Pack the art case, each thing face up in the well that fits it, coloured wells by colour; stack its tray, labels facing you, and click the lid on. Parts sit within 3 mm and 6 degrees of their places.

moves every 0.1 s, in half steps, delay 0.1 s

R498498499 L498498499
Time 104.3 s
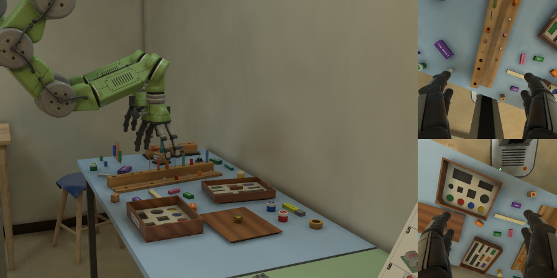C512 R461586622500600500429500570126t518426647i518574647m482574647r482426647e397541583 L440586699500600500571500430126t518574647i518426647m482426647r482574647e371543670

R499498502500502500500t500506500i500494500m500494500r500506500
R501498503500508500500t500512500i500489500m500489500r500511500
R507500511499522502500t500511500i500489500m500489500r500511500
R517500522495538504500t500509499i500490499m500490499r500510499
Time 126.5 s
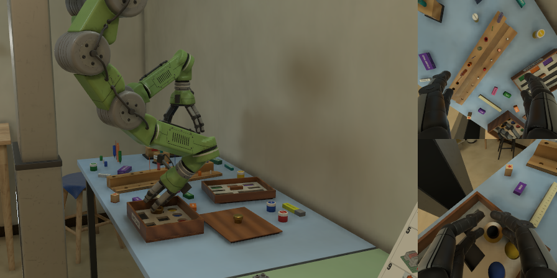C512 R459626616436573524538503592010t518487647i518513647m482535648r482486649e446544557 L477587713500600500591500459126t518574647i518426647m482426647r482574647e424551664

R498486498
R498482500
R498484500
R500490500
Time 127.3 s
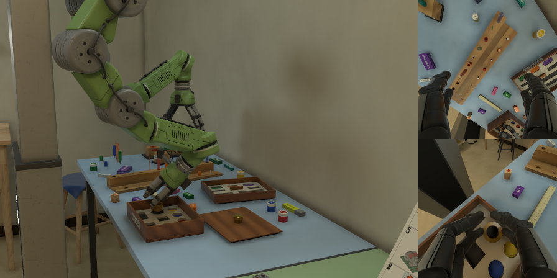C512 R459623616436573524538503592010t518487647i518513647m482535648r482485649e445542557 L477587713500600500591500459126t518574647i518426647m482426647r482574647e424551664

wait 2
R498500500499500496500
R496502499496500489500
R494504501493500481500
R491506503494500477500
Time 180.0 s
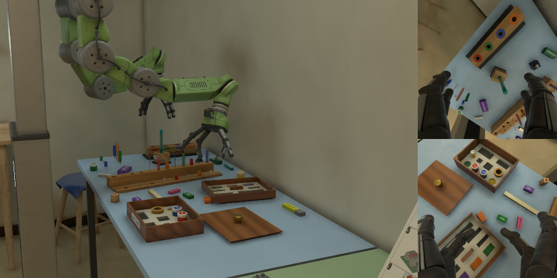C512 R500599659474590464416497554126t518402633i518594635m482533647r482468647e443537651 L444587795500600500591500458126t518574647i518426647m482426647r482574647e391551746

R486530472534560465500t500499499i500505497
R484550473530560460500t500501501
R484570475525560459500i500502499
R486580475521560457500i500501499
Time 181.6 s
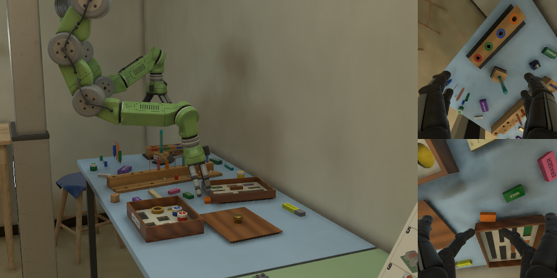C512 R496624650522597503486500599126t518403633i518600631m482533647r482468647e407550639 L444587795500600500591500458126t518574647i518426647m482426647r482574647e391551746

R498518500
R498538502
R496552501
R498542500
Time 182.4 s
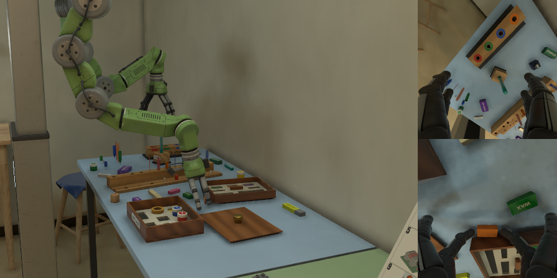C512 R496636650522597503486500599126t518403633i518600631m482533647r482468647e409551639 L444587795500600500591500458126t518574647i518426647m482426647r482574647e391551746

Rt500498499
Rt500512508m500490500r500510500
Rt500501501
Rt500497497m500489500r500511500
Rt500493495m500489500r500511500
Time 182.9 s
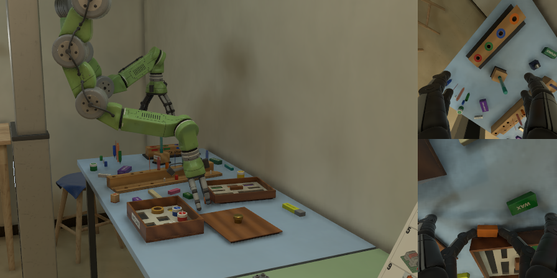C512 R496636650522597503486500599126t518407636i518600631m482527647r482474647e409551639 L444587795500600500591500458126t518574647i518426647m482426647r482574647e391551746

Rr500511499
R498500498t500499499m500488498r500512498
Rt500499499m500488498
hold
hold
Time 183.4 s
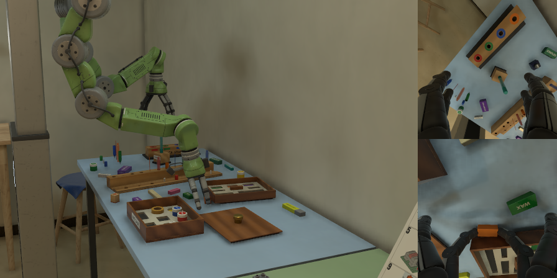C512 R496635650523597503486500599126t518401631i518600631m482526649r482475648e409551639 L444587795500600500591500458126t518574647i518426647m482426647r482574647e391551746

hold
R498494498
R498486498
R500470500500498500500
R498456500499494504500
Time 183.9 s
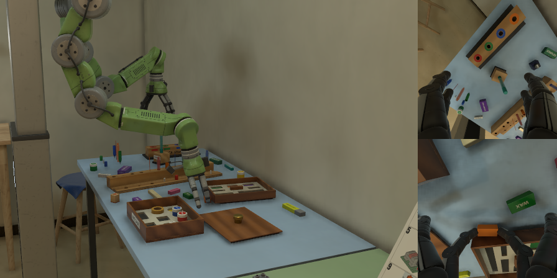C512 R496632650522597503486500599126t518401631i518600631m482526649r482474649e408551639 L444587795500600500591500458126t518574647i518426647m482426647r482574647e391551746

R496460499498486512500
R494472499497476522500
R492484499491462533500
R488494498488452541500
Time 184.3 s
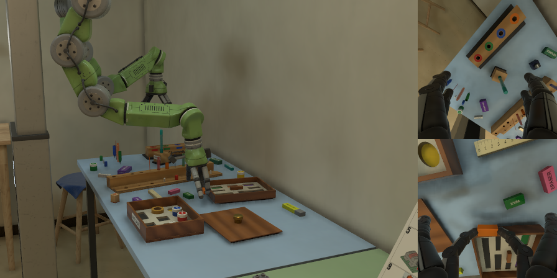C512 R494626650507600502468500595126t518401631i518600631m482526649r482474649e415549640 L444587795500600500591500458126t518574647i518426647m482426647r482574647e391551746

R488498500483448544500
R486500502477446543500
R485500504473446540500
R483500503470446538500
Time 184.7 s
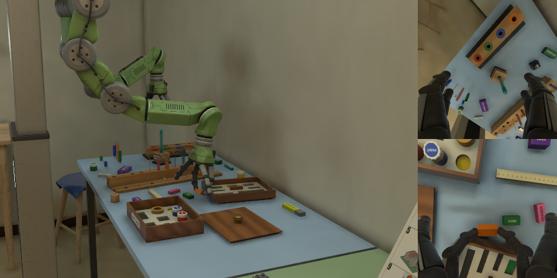C512 R491626650479596483434498575126t518401631i518600631m482526649r482474649e431547644 L444587795500600500591500458126t518574647i518426647m482426647r482574647e391551746

R481500503466446533500
R481500503463446529500
R481500503460446526500
R479502503458446522500
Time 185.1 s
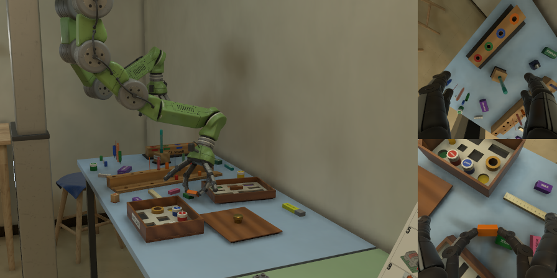C512 R487626650472581448410497544126t518401631i518600631m482526649r482474649e440545652 L444587795500600500591500458126t518574647i518426647m482426647r482574647e391551746

R479502503457448518500e503508543
R477502503455450513500
R480502501460454508500
R482502499467460505500
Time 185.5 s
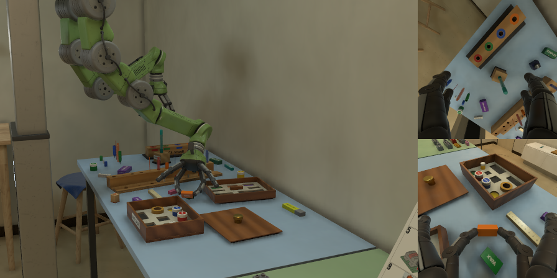C512 R483626649490557418401496509126t518401631i518600631m482526649r482474649e439547661 L444587795500600500591500458126t518574647i518426647m482426647r482574647e391552746

R486504498479474503500
R494502499490488500500
hold
hold
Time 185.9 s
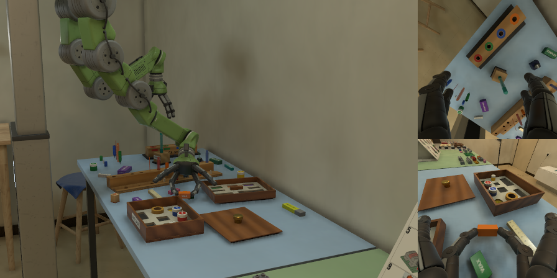C512 R482626649500547412400495497126t518401631i518600631m482526649r482474649e438548664 L444587795500600500591500458126t518574647i518426647m482426647r482574647e391552746

R498500498500500500500
hold
hold
R498506498
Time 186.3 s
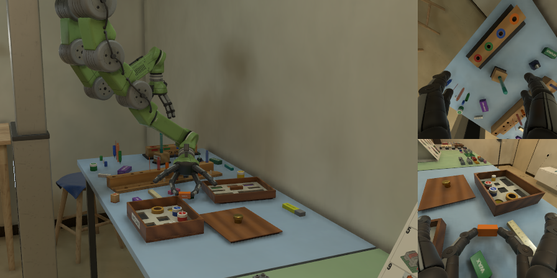C512 R482626649500547412400495497126t518401631i518600631m482526649r482474649e438548664 L444587795500600500591500458126t518574647i518426647m482426647r482574647e391552746

R498512498
R498514498
R498516498
hold
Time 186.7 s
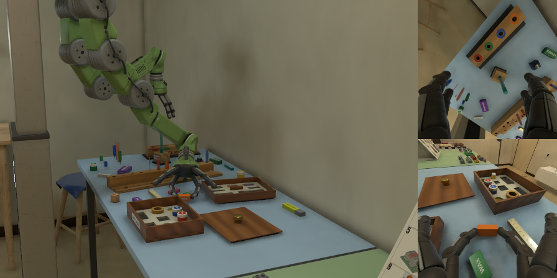C512 R482629649500547412400495497126t518401631i518600631m482526649r482474649e440547666 L444587795500600500591500458126t518574647i518426647m482426647r482574647e391552746

R498502500
hold
hold
Rt500520513i500495504m500509500r500491500
Rt500523514i500484511m500513500r500487500
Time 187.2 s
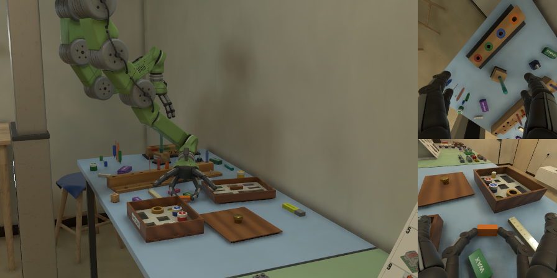C512 R482630649500547412400495497126t518401632i518600631m482526649r482474649e441547666 L444587795500600500591500458126t518574647i518426647m482426647r482574647e391552746

Rt500526514m500513500r500487500
Rt500527510i500484510m500509499r500491499
Rt500528508i500483508m500501498r500499499
Rt500528505i500483507m500498498
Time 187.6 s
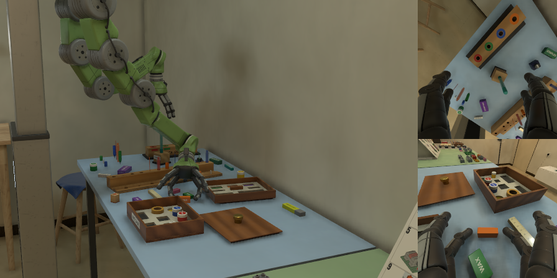C512 R482630649500547412400495497123t518441651i518580644m482539648r482461648e441547666 L444587795500600500591500458126t518574647i518426647m482426647r482574647e391552746

Rt500529502i500482507r500503499
Rt500526499i500482505
Rt500520497i500482504r500501499
Rt500515496i500482503
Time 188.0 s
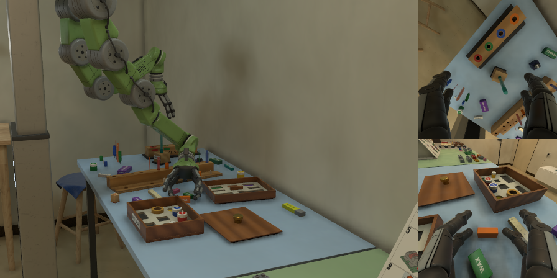C512 R482630649500547412400495497073t518472653i518561651m482536647r482464647e441547666 L444587795500600500591500458126t518574647i518426647m482426647r482574647e391552746

Rt500513495i500482502
Ri500482501
Ri500482500
R498500498506500499500t500501499i500482499
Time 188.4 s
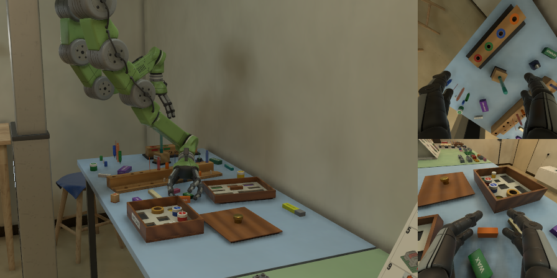C512 R482630649500547412400495497036t518487647i518539653m482536647r482464647e441547666 L444587795500600500591500458126t518574647i518426647m482426647r482574647e391552746

R499498496516500499500i500484498
R498498490533500499500i500488498
R499496484549502499500i500492498
R497496481561502499500i500494497
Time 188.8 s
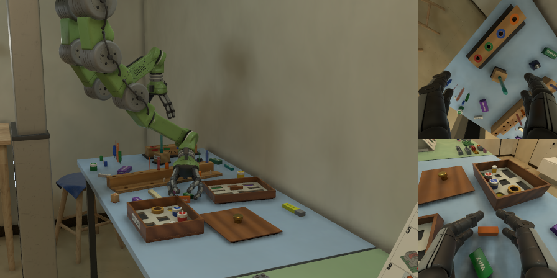C512 R482630649500562422400496496018t518487647i518521651m482536647r482464647e429551653 L444587795500600500591500458126t518574647i518426647m482426647r482574647e391552746

R497500481565502500500
R499504484567500498500i500496497
R500506486569500499500i500496498
R498508488565502498500i500497498
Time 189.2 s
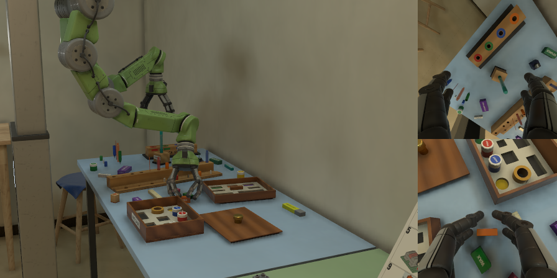C512 R482631646499592461400498496012t518487647i518515648m482536647r482464647e413551640 L444586795500600500591500458126t518574647i518426647m482426647r482574647e391552746

R498510488559502497500
R499508492543500499500
R499504494523500497500
R498502498510500500500
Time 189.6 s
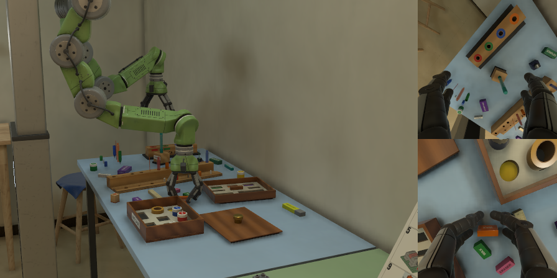C512 R482633645500600497400500497010t518487647i518512647m482536647r482464647e407551639 L444587795500600500591500458126t518574647i518426647m482426647r482574647e391552746

R498502500
hold
hold
Rm500493500r500507500
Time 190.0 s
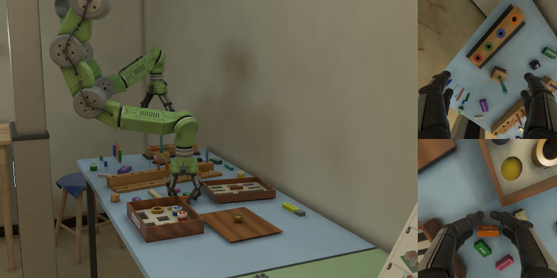C512 R482634645500600500400500497010t518487647i518512647m482536647r482464647e408551639 L444587795500600500591500458126t518574647i518426647m482426647r482574647e391552746

Rm500488500r500511501
Rr500511501
Rm500489500r500511500
Rm500489499r500511499
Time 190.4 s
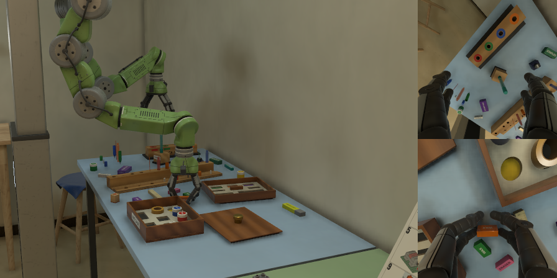C512 R482634645500600500400500497010t518487647i518512647m482526648r482474648e408551639 L444587795500600500591500458126t518574647i518426647m482426647r482574647e391552746

Rm500488499r500513498
Rm500488498
hold
Rm500488497
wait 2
R498496500494500499500
R498492502484500500500
R499488506466500499500
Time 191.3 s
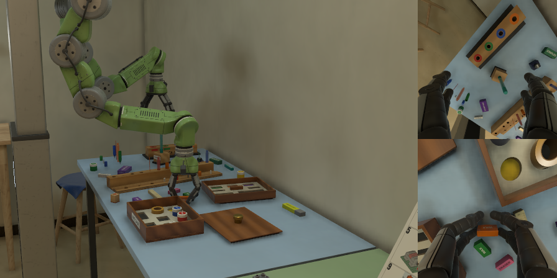C512 R482633645500600497400500497009t518487647i518512647m482526648r482474649e407551639 L444587795500600500591500458126t518574647i518426647m482426647r482574647e391552746

R499486508448500498500
R498488512438500498500
R500492514433500500500
R500498514429500499500
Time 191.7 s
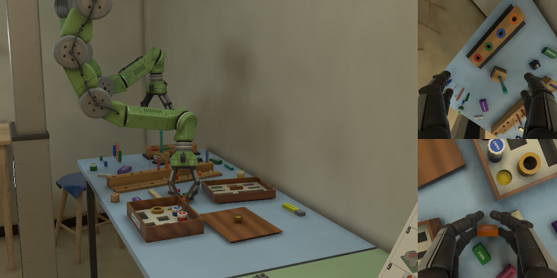C512 R481630647501588453400500497010t518487647i518512647m482526648r482474649e416551642 L444587795500600500591500458126t518574647i518426647m482426647r482574647e391552746

R500502514432500497500
R500504514438500496500
R498508512446500498500
R497508508460502500500
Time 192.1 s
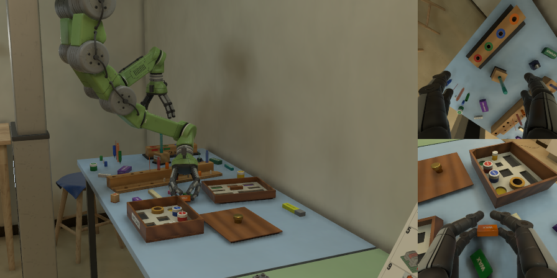C512 R482630648503560420400500496010t518487647i518512647m482526648r482474649e434549659 L444587795500600500591500458126t518574647i518426647m482426647r482574647e391552746

R497504506476502500500
R498500502488500500500
hold
hold
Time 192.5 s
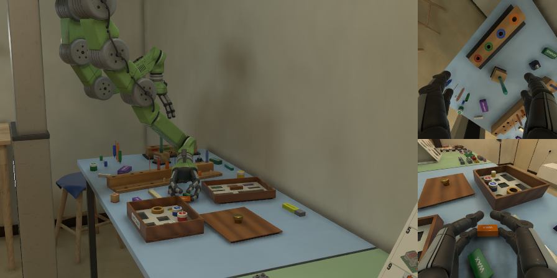C512 R482631649503545411400500497010t518487647i518512647m482526648r482474649e442546668 L444587795500600500591500458126t518574647i518426647m482426647r482574647e391552746

hold
Rm500493498r500507498
Rm500513500r500487500
hold
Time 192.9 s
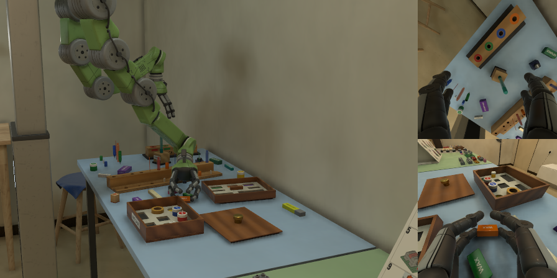C512 R481631649503546411400500497010t518487647i518512647m482527648r482473648e442546668 L444587795500600500591500458126t518574647i518426647m482426647r482574647e391552746

Rm500515500r500485500
Rm500508499r500492499
Rm500501499r500499499
Rm500498499r500502499
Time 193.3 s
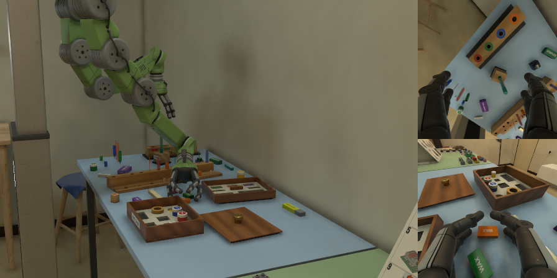C512 R482631649503546411400500497010t518487647i518512647m482539648r482461648e442546668 L444587795500600500591500458126t518574647i518426647m482426647r482574647e391552746

hold
Rr500502499
Rm500499499r500501499
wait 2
R499500496512500500500
R499500492526502500500
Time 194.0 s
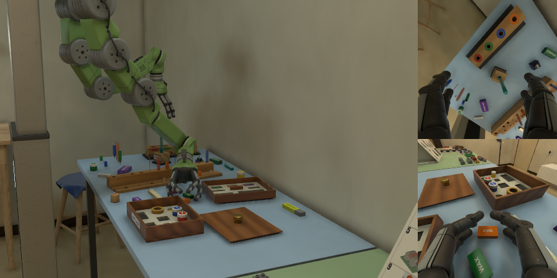C512 R482631649503549413400500497010t518487647i518512647m482537646r482462647e440547666 L444587795500600500591500458126t518574647i518426647m482426647r482574647e391552746

R496496485542502501500
R499494484555502500500
R497498481565502500500e415514412
R499502482567500500500
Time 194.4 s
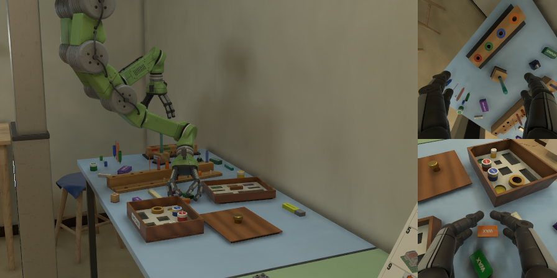C512 R481632647501578438400500499010t518487647i518512647m482537646r482462647e423550647 L444586795500600500591500459126t518574647i518426647m482426647r482574647e391552746

R500500486555500498500
R501498492539500498500
R499500496522500499500
R498502498
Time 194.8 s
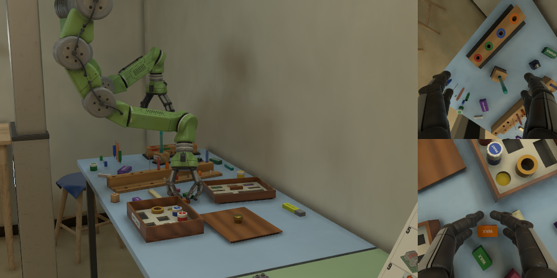C512 R482632646501594465400501499010t518487647i518512647m482537646r482462647e413551640 L444587795500600500591500458126t518574647i518426647m482426647r482574647e391552746

R498502498502500500500
hold
hold
Rm500497500r500503500
Rm500489501r500511501
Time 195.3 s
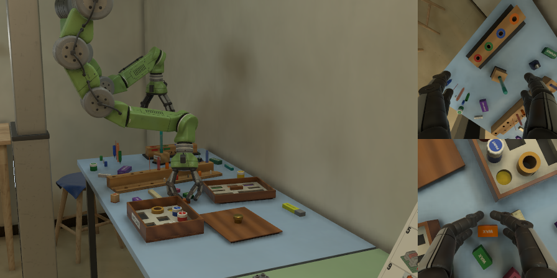C512 R482632646501594466400500499010t518487647i518512647m482537646r482462647e413551640 L444587795500600500591500458126t518574647i518426647m482426647r482574647e391552746

hold
Rm500489500r500511500
Rm500488499r500512499
Rm500489499r500511499
